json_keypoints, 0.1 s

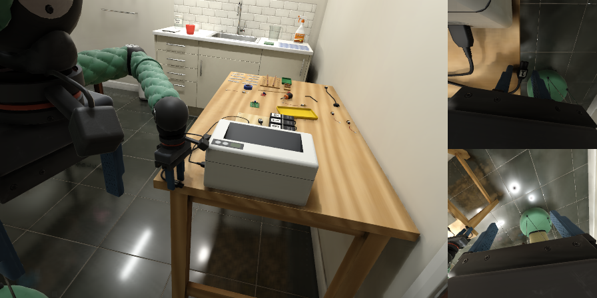R 636 83 282, 0 0 -100, 0 -100 0, 110. L 514 470 17, 7 0 -100, -1 -100 0, 39. Base. Camera 841 -38 493, -30 81 -51, 91 40 9
{"right": {"points": [636.5, 82.9, 401.5, 636.2, 147.6, 281.4, 636.2, 17.6, 281.7]}, "left": {"points": [505.7, 470.0, 136.4, 513.4, 440.7, 16.6, 513.8, 499.5, 16.7]}, "base": [0.0, 0.0, 0.000]}

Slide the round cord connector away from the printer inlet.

{"right": {"points": [636.3, 82.7, 401.8, 636.0, 147.4, 281.6, 636.0, 17.4, 281.9]}, "left": {"points": [506.0, 469.9, 133.8, 514.0, 440.6, 14.0, 514.3, 499.4, 14.1]}}
